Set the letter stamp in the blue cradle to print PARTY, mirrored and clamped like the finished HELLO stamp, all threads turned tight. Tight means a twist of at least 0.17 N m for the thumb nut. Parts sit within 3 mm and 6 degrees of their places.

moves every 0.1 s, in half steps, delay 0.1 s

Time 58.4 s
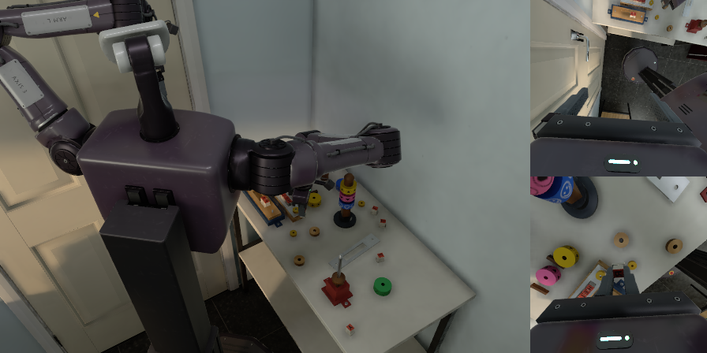C543 R516783509500600500464500407017e559678465 L422661504500600500556500417110e354594466

R407508576501558498500
R410508575501558498500
R418508569502552501500e415526561
R428508562502546501500e418518551
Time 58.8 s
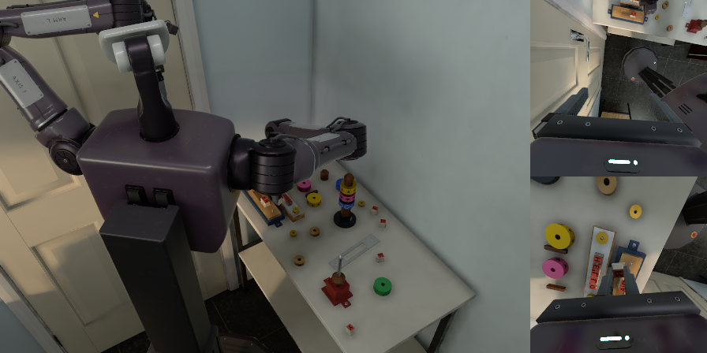C543 R498785524501600499431500427017e545684477 L422661504500600500556500417110e354594466

R444506546500536500500
R464502529501524498500
R483500514503512500500
hold
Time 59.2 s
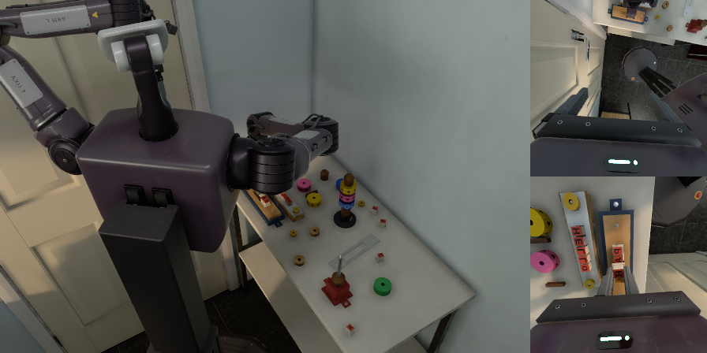C543 R485787535501600499414500449017e531687486 L421661505500600500556500417110e354594466

R501498498
hold
R501498498500500500500
R503500500500502500500
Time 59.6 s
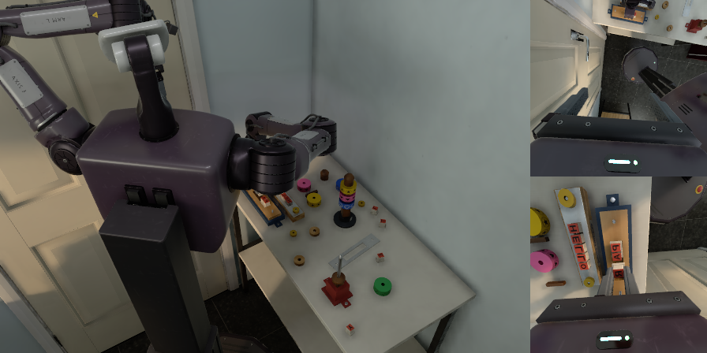C543 R485787536500600500413500450017e530688486 L422661504500600500556500417110e354594466

R502504501
R502508501
R501508498
R501508496
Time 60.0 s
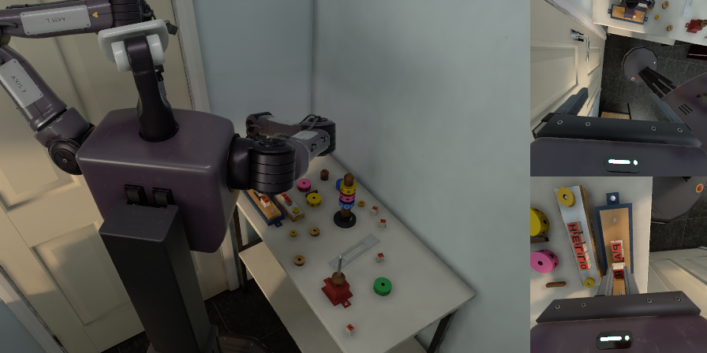C543 R485788536500600500413500451017e529688486 L422661504500600500556500417110e354594466

R501510496
R501510498
R501510498
R500510497
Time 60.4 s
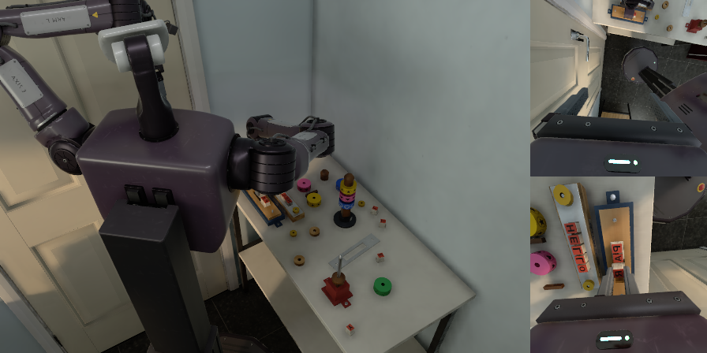C543 R485790536500600500413500451017e529689486 L422661504500600500556500417110e354594466

R500510497
R500510497
R500508497
R500508497
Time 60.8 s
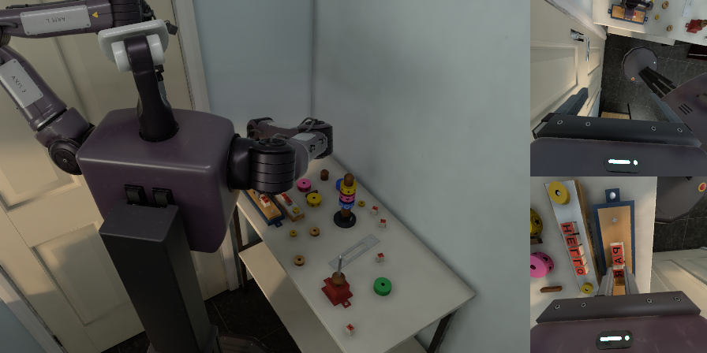C543 R485793536500600500413500451017e528690486 L422661504500600500556500417110e354594466

R501510498
R501508498
hold
hold
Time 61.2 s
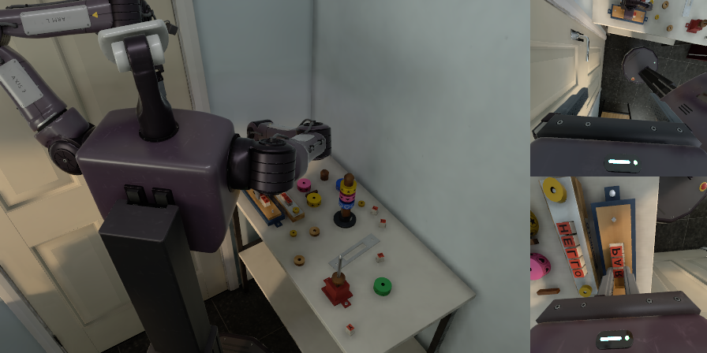C543 R485795536500600500413500451017e527691486 L422661504500600500556500417110e354594466

R500500497500502500517
hold
hold
hold
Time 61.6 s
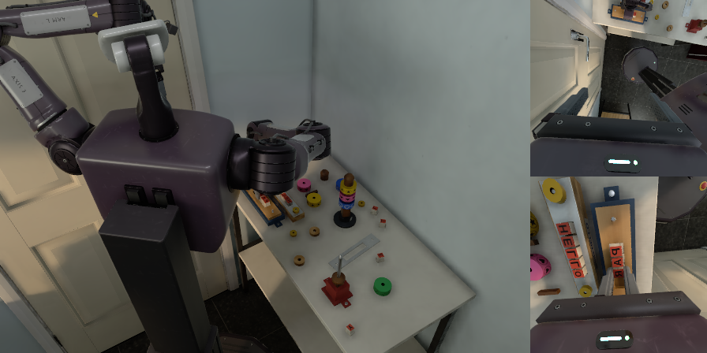C543 R485795536501600500412500452017e526691486 L422661504500600500556500417110e354594466

hold
hold
R501490498500500500504
R501468498
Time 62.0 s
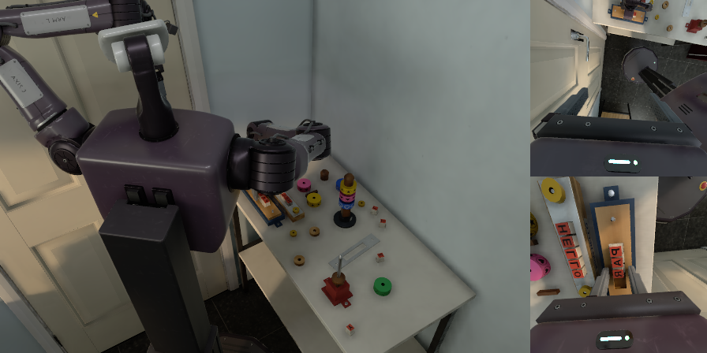C543 R485795536500600500412500452038e526691486 L422661504500600500556500417110e354594466

R507454492
R520458477500504500500
R538470459500508500500
R562482438500512500500e575488457
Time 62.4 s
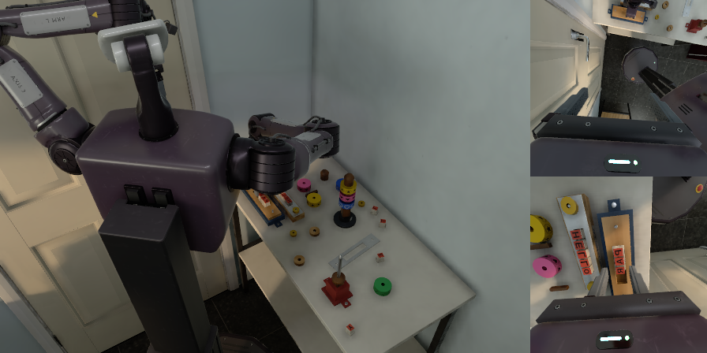C543 R488787533500600500411500454038e532688484 L422661504500600500556500417110e354594466

R580494421500516500500e585488442
R584498416500518500500
R582500415499518502500
R581498417499518502500
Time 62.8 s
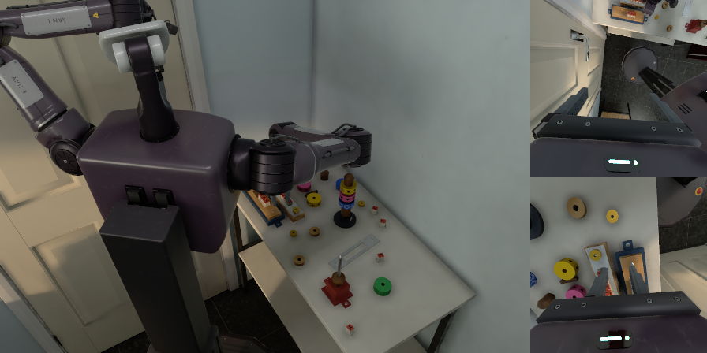C543 R505785517500600500406500465038e550686471 L422661504500600500556500417110e354594466

R582500415500516500500
R584500416500516500500
R582500415500518500500
R581498417500518500500e538462414
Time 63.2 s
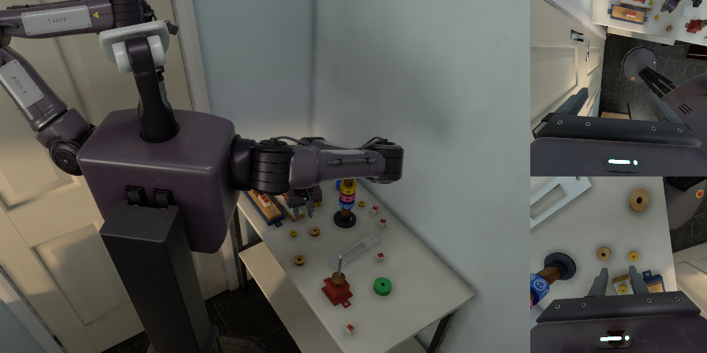C543 R526786496500600500402500480038e567680446 L422661504500600500556500417110e354594466

R584500422500518500500e530456420
R591500433500518500500
R599502454500518500500
R605506486498518499500
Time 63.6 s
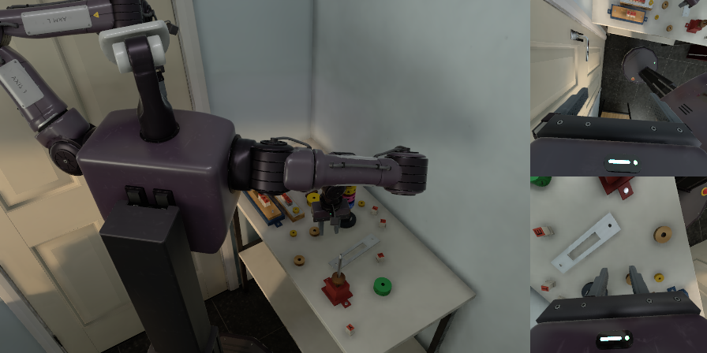C543 R544786483500600500400500492038e572672432 L422661504500600500556500417110e354594466

R608506520498516499500
R602506547500514500500
R596508560500514500500
R593508563500512500500
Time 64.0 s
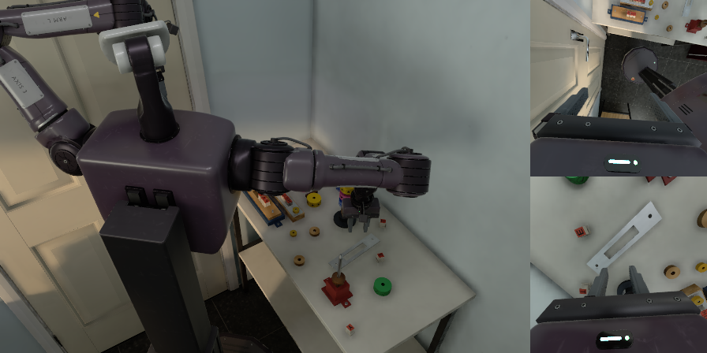C543 R567788488500600500400500504038e573671430 L422661504500600500556500417110e354594467

R590508561501512498500
R583508554501512498500
R565512541501508498500
R538522523500504497500
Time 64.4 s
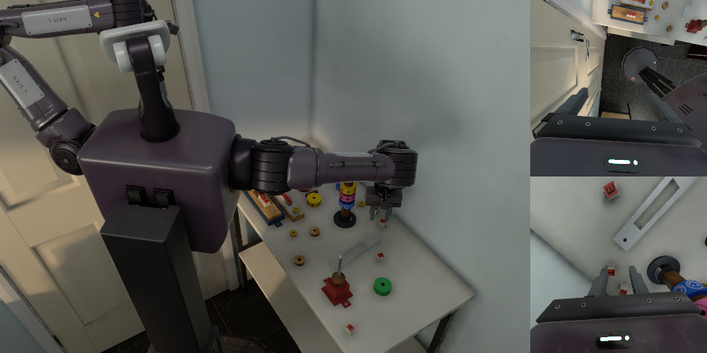C543 R587790502499600500401499512038e569677442 L422661504500600500556500417110e354594466

R515524508500502497500
R502512501
hold
hold
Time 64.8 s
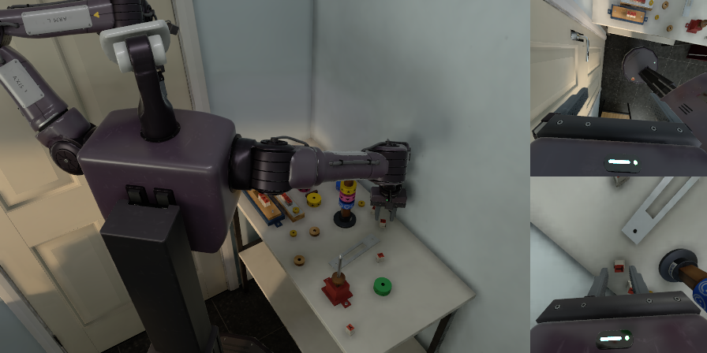C543 R590794504500600500401500514038e566681448 L422661504500600500556500417110e354594466

hold
R498512496500508500500
R497526495500514500500
R495528496500510500500
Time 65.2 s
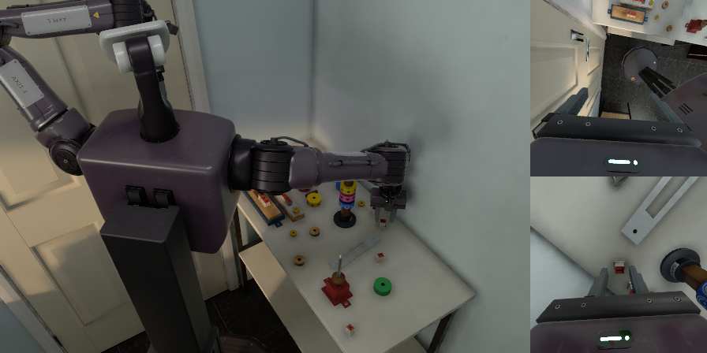C543 R590797503500600500402500518038e566682449 L422661504500600500556500417110e354594466

R497520497500506500500
hold
R497500497
hold
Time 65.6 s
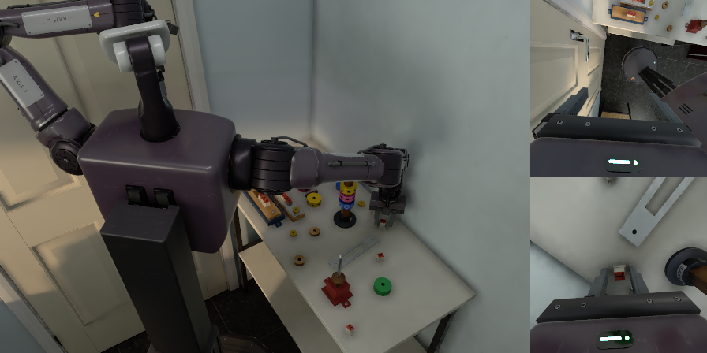C543 R590801503500600500402500522038e564685450 L422661504500600500556500417110e354594466

R497498497500498500462
hold
R497498500
hold
hold
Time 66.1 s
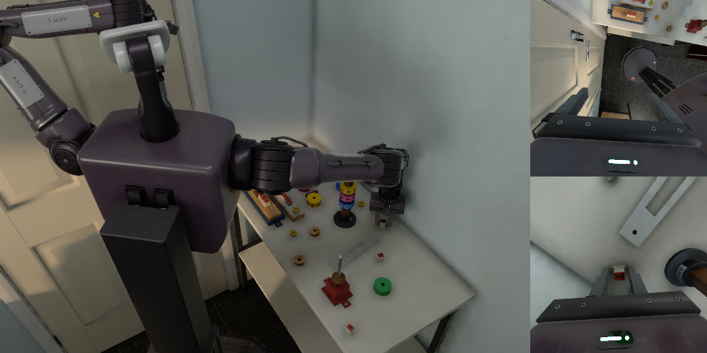C543 R590801503500600500402500521027e564685451 L422661504500600500556500417110e354594466

hold
hold
hold
R498472499e508480497
R495446496
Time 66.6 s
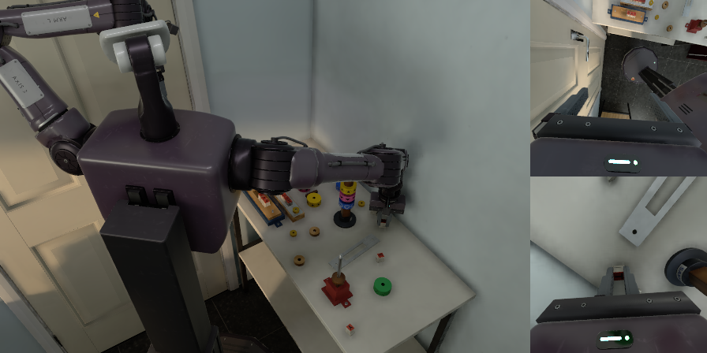C543 R590801503500600500402500521017e564685451 L422661504500600500556500417110e354594466

R483432486500492500500
R467434471500480500500
R441454449500462500500
R417478430500448500500
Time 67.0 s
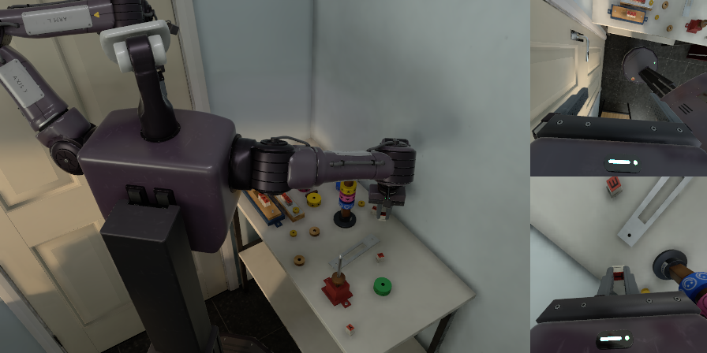C543 R587788501500600500401500514017e570676442 L422661504500600500556500417110e354594466

R407490421500442500500
R405492420500440500500
R403492420499438502500
R404492421499438502500
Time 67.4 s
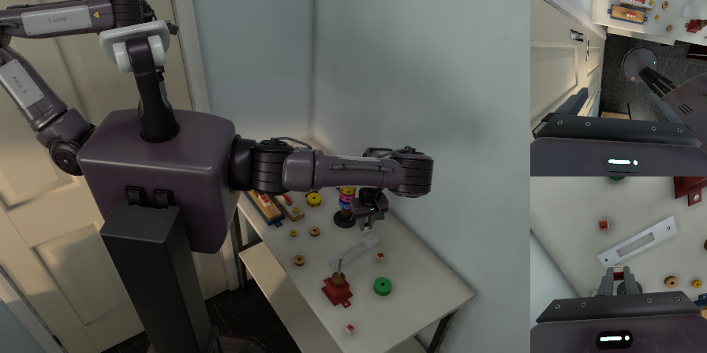C543 R568785484501600500404501471017e573669426 L422661504500600500556500417110e354594466

R404492421499438502500
R404492427502438501500
R407494451500434500500
R417494483500430500500
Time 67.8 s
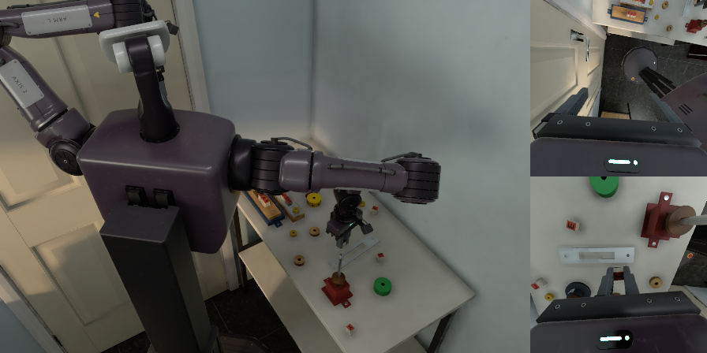C543 R545783466500600500433500426017e573665417 L422661504500600500556500417110e354594466

R426496520500428500500
R437498548500428500500e496534568
R442498563500428500500e490534584
R446498567500428500500
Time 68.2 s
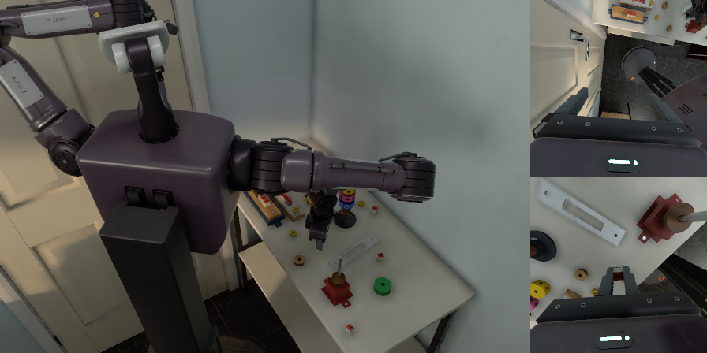C543 R531782470500600500476500403017e573670426 L422661504500600500556500417110e354594467

R443498565500428500500
R443498565500428500500
R442498566500428500500
R442498566500428500500
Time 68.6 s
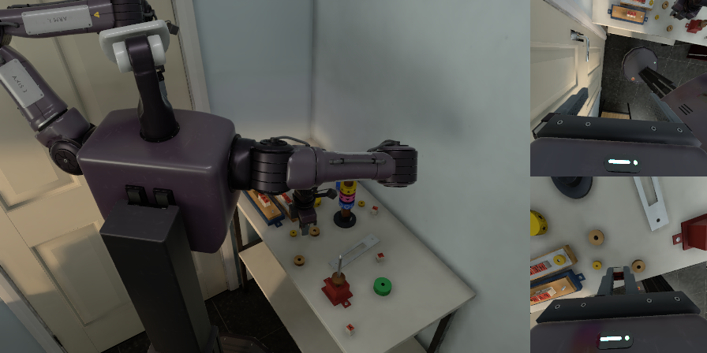C543 R519782485500600500531500405017e569676444 L422661504500600500556500417110e354594466

R445500569501428498500e459510586
R447502570501428498500
R447502573500428500500
R447504576502428501500
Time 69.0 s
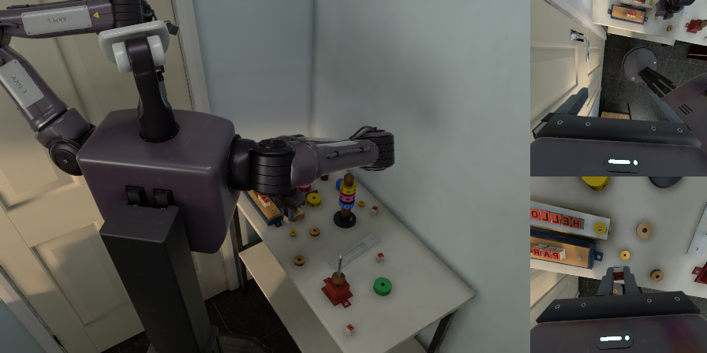C543 R507783501500600500577500436017e560680462 L422661504500600500556500417110e354594466

R448506577502428501500
R449508580500428500500
R449508580500428500500
R450506578502428501500
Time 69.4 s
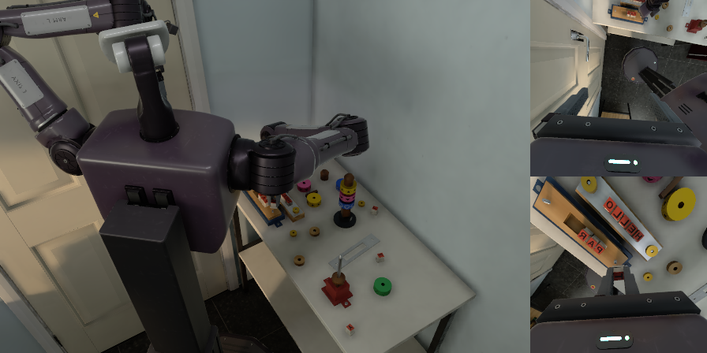C543 R496785519500600499599500486017e546680478 L422661504500600500556500417110e354594466

R454506574503432500500
R460506564503440500500
R471504549502456501500
R481502531500470500500
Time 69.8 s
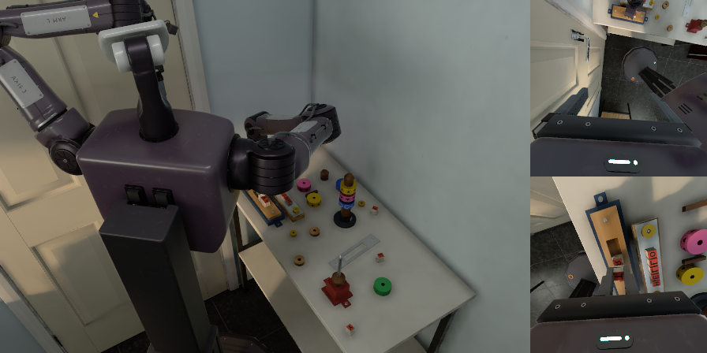C543 R485787536500600500593500537017e530679489 L422661505500600500556500417110e354594466

R491500513500484500500
hold
hold
hold
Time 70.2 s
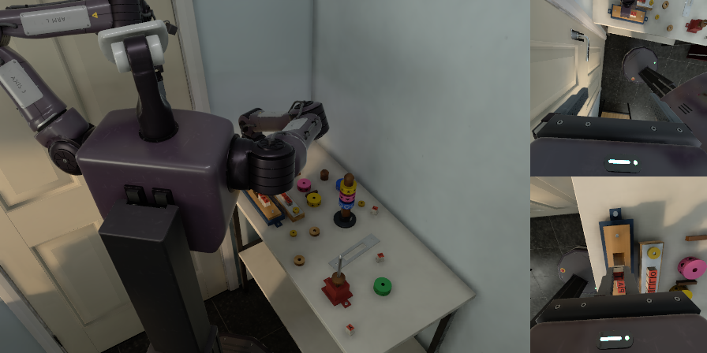C543 R482787540500600500587500550017e524679492 L422661504500600500556500417110e354594466

hold
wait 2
R504500495
hold
hold
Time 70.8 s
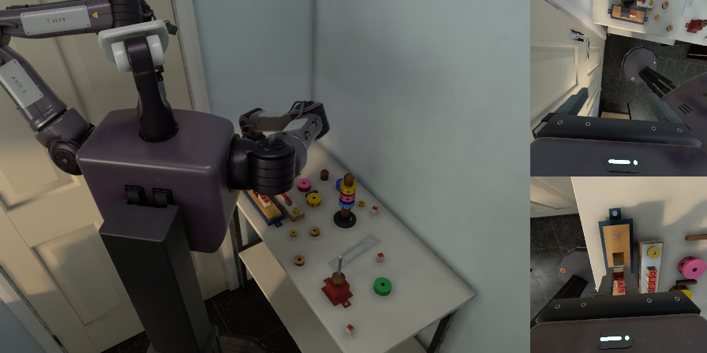C543 R483787540500600500587500549017e524679492 L422661504500600500556500417110e354594466

hold
hold
R500502497
R501506498500502500500
R501508498
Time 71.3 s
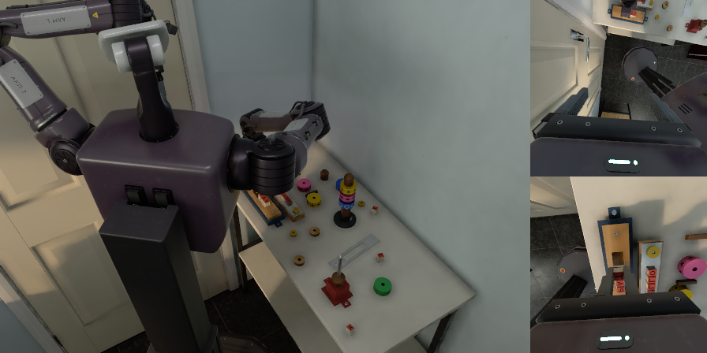C543 R483788540500600500587500549017e524679492 L422661504500600500556500417110e354594466

R500508497
R501510496
R501510496
R501510498
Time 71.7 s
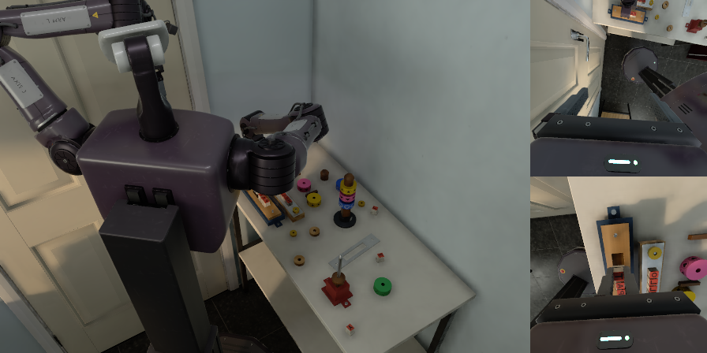C543 R483790540500600499587501548017e523681492 L422661504500600500556500417110e354594466

R501510498
R503510497
R500508497
R500508497
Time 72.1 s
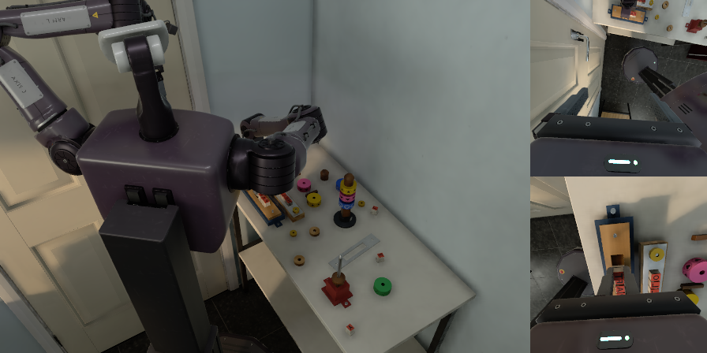C543 R483792540500600499587501548017e522682491 L422661504500600500556500417110e354594466

R500510497
R500510497
R500508497
hold
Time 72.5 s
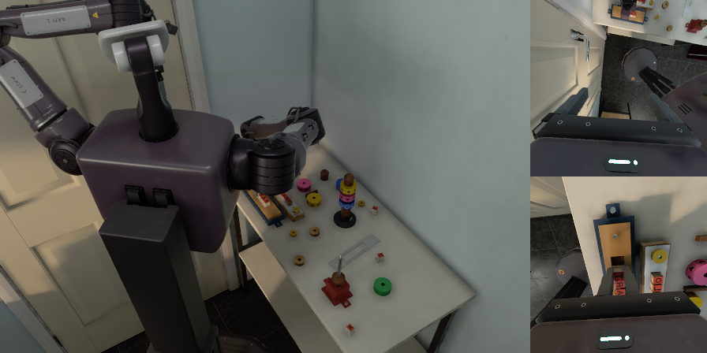C543 R483795540500600499587501548017e521684491 L422661504500600500556500417110e354594466

hold
R503502497500500500517
hold
hold
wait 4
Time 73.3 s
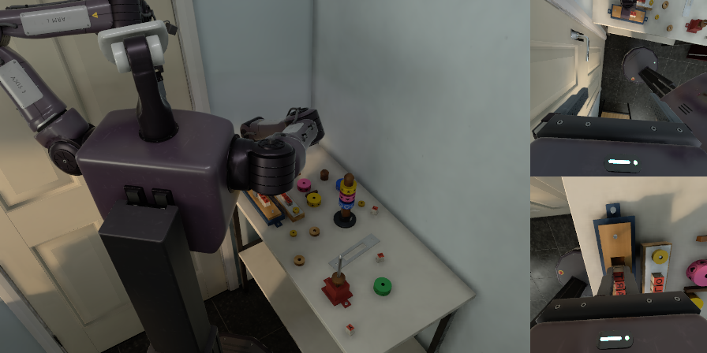C543 R483795540500600500587500549017e521684491 L422661504500600500556500417110e354594466

hold
R500486494500500500504
R499466489502502501500e514478505
R501460469503508500500
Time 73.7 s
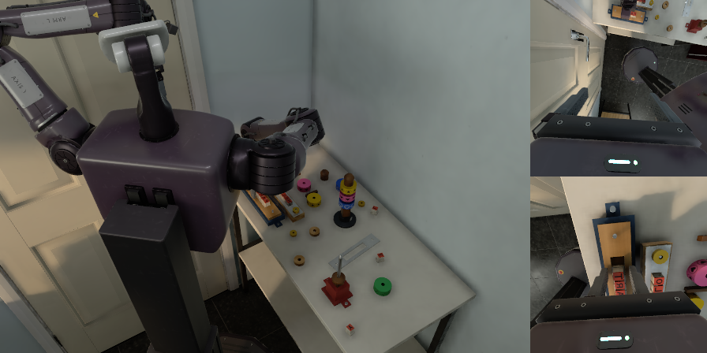C543 R483795540500600499587501549038e521684491 L422661505500600500556500417110e354594466

R498470429500518500500
R496482398500528500500
R495488381500532500500
R495490376500534500500
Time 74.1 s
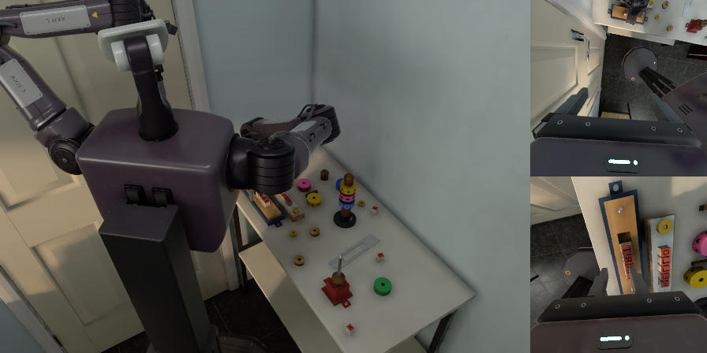C543 R483788526500600500593500537038e533680487 L422661504500600500556500417110e353594466

R496492374499534502500
R502490377499534502500
R512488380498536499500e544508459
R528488383498538499500e551502451
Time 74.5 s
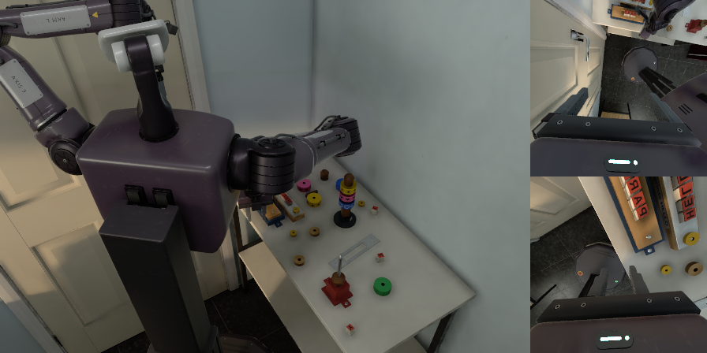C543 R482786496500600501600500508038e548684475 L422661504500600500556500417110e354594466

R546488386499538502500e559496432
R558486391500538500500
R565484395500538500500
R570484399500538500500
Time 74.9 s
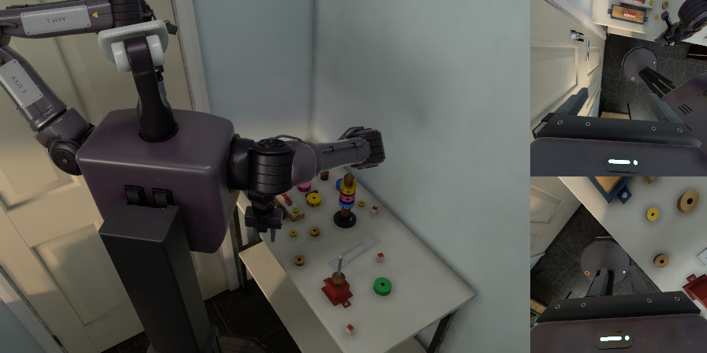C543 R491783474500600501598500482038e558682463 L422661504500600500556500417110e354594466

R570486399499538502500
R570484399499538502500
R570484399498538499500
R567484399498538499500
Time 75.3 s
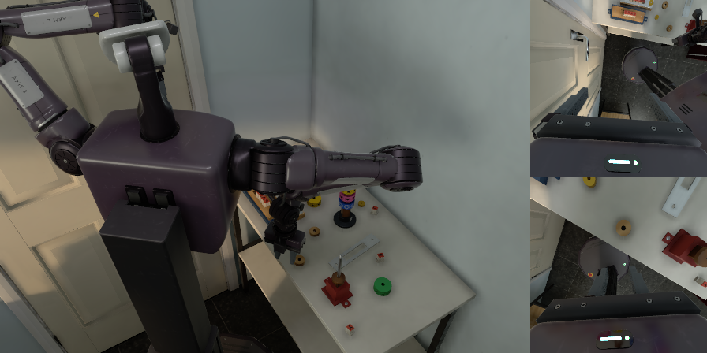C543 R507780452499600500589501454038e572673433 L422661504500600500556500417110e354594466

R569486400500538500500
R573492402501536498500
R577502406501530498500e466410417
R582518415500522500500
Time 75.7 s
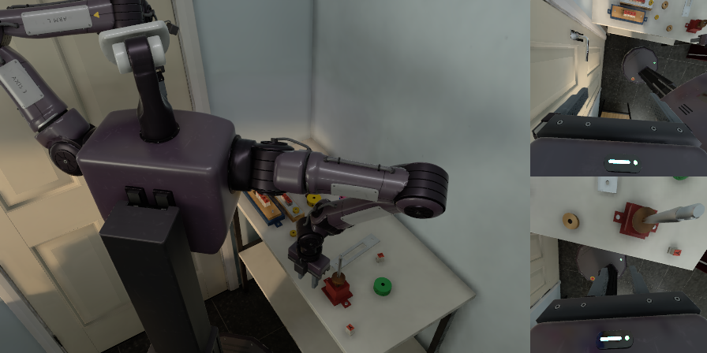C543 R522777430500600500572500431038e569653399 L422661504500600500556500417110e354594467

R587536425500514500500
R584548435501508498500e505498515
R576552444e518514537
R557550459500500500500e518528534
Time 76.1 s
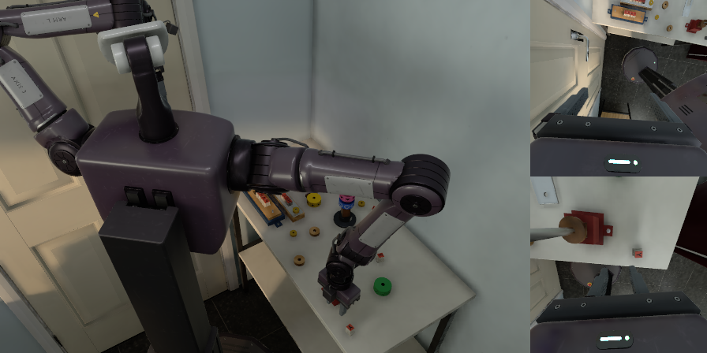C543 R541784413500600500563500422038e567645395 L422661504500600500556500417110e354594467

R530542478e515534529
R509530489
R500514494
hold
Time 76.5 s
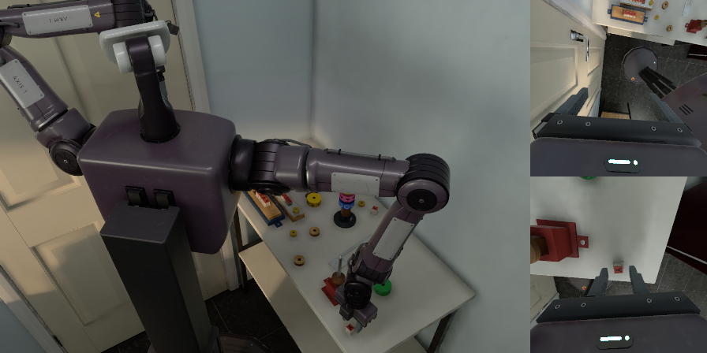C543 R550794407500600500563501422038e570651402 L422661504500600500556500417110e354594467

hold
hold
hold
hold
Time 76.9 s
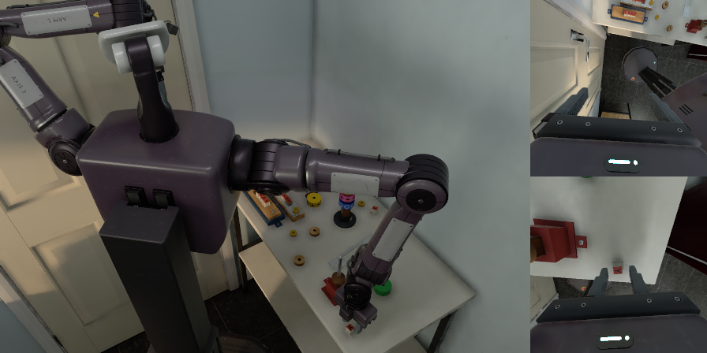C543 R550795407500600500563500422038e570652402 L422661504500600500556500417110e354594467

R496498502
hold
hold
hold
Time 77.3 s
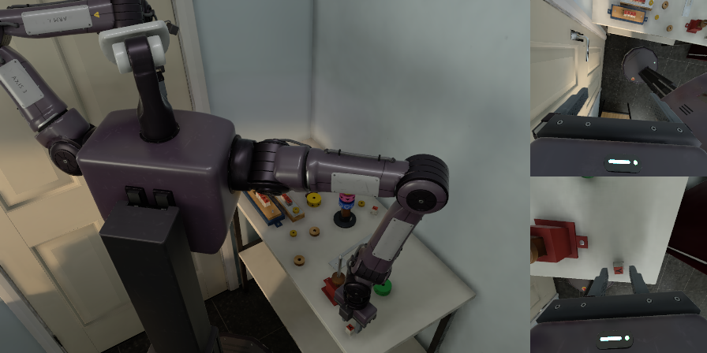C543 R549794407500600500563500422038e570652402 L422661504500600500556500417110e354594467

R497514497
R494528498
R494528498
R496520499
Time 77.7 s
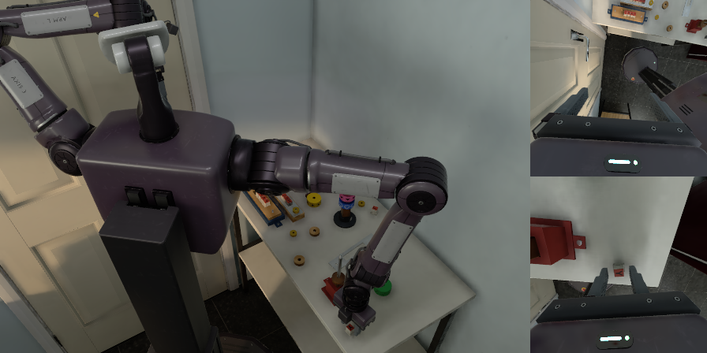C543 R549798407500600500563500422038e571655404 L422661504500600500556500417110e354594467

R497510497
hold
hold
R498500499500500500462
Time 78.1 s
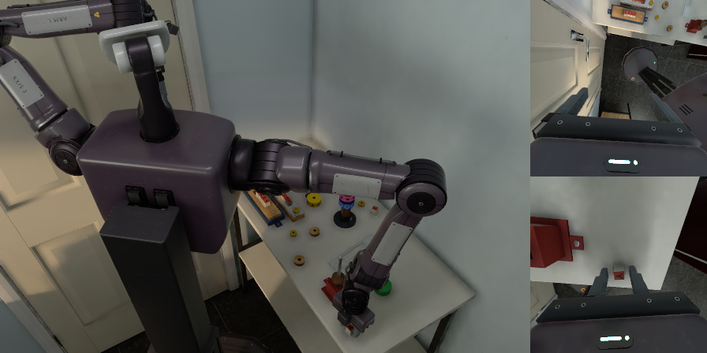C543 R549801407500600500563500422038e572658406 L422661504500600500556500417110e354594467

hold
hold
hold
hold
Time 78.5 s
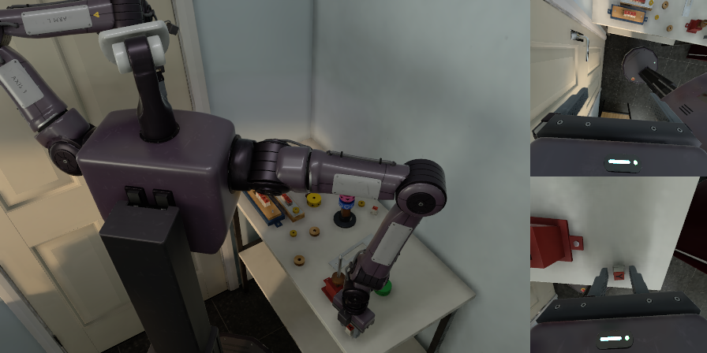C543 R549801407500600500563500422038e572659406 L422661504500600500556500417110e354594467

hold
hold
hold
hold
hold
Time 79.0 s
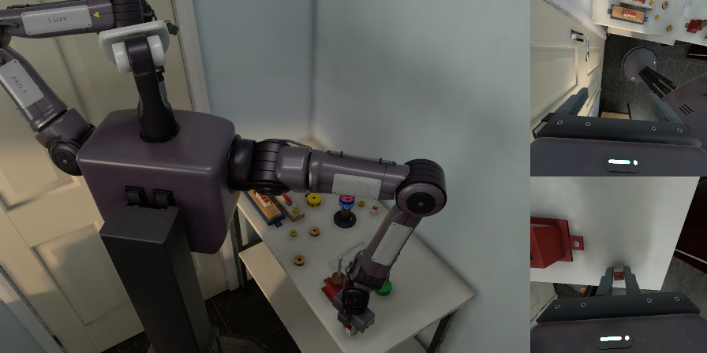C543 R549801407500600500563500422018e572659406 L422661504500600500556500417110e354594467

hold
hold
R498474499
R502446501
R516432512500498500500
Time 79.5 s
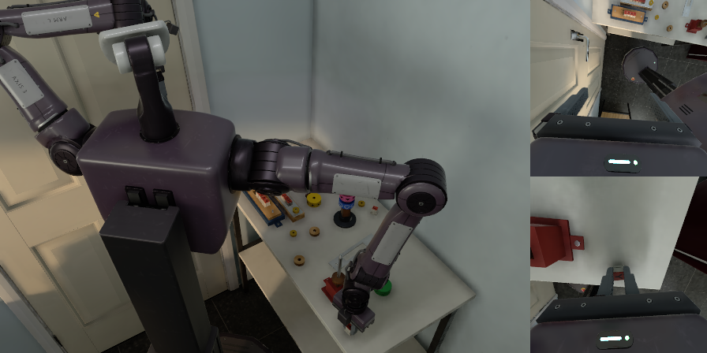C543 R549799407500600500563500422017e571656405 L422661504500600500556500417110e354594467

R539434526500496500500e479430469
R567454542500494500500
R590476558500494500500
R597488572500492500500
